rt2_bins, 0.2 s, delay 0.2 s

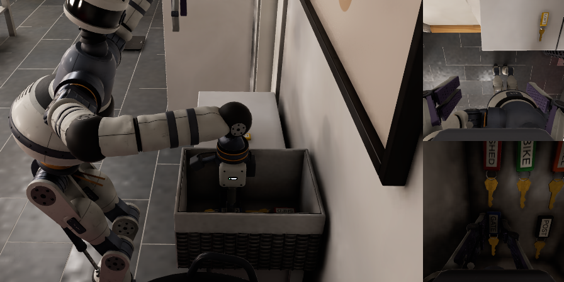R 427 -418 28, 0 7 -100, 2 -100 -7, 27. L 280 122 247, 0 0 -100, 0 -100 0, 120. Camera 397 -1215 725, -1 83 -55, 100 2 0

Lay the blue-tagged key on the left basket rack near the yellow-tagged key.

0 130 125 143 128 128 128 255 128 128 128 128 128 128 0
